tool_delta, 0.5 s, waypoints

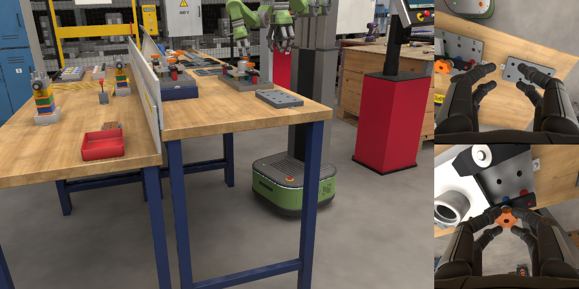R 137 224 1806, 21 98 -1, 4 0 100, 14, tips 20 -15 145, 18 16 145, -18 15 145, -18 -15 145. L 254 156 1450, 0 100 0, 51 0 -86, 36, tips 19 26 146, 18 -26 146, -18 -27 147, -18 27 147. Base. Camera 1225, -1 37 93, 100 4 0

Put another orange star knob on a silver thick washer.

R500501501509501543486t499523488i500466481m500467480r500533480 L500500500500500500501t500500500i500500500m500500500r500501500 B500500500
